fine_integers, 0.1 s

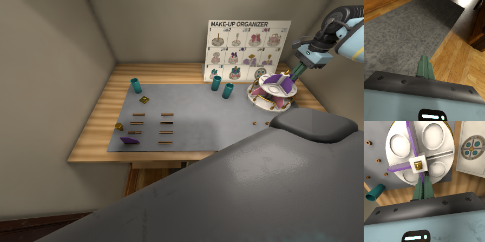R 403 -699 942, 0 0 -100, 93 -36 0, 3. L -161 267 388, -82 0 -57, 0 100 0, 0. Base. Head -25 56. Camera 182 -30 1290, 51 -24 -83, -42 -91 0
40257,-69864,94165,-25927,-17727,-38,300,-16108,26742,38838,-65,-21790,-4,0,0,0,0,-4366,9766

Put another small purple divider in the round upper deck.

40258,-69865,94176,-25930,-17723,-40,1400,-16110,26743,38839,-66,-21789,-4,46,17,-14,-3,-4366,9766
